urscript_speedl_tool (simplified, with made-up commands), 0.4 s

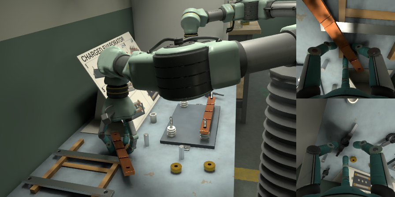R 170 379 1146, 0 100 0, -30 0 -95, 45, tips 0 -30 146, 26 15 147, -26 15 146. L -109 414 640, -4 99 -12, -96 -7 -27, 46, tips 0 28 149, 29 -16 147, -28 -17 146. Base. Camera 1289, -3 39 92, 100 8 0

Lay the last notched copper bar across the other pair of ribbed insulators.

right: speedl(in_tool([0.000, 0.000, 0.000, 0.00, 0.00, 0.00]), a=5)
right: rq_move(174)
right: set_thumb([0.000, 0.000, 0.000])
right: set_index([0.000, 0.000, 0.000])
right: set_middle([0.000, 0.000, 0.000])
left: speedl(in_tool([0.000, 0.000, 0.000, 0.00, 0.00, 0.00]), a=5)
left: rq_move(209)
left: set_thumb([0.000, -0.058, -0.017])
left: set_index([0.000, 0.000, 0.000])
left: set_middle([-0.001, 0.002, 0.000])
set_base([0.000, 0.000, 0.000])
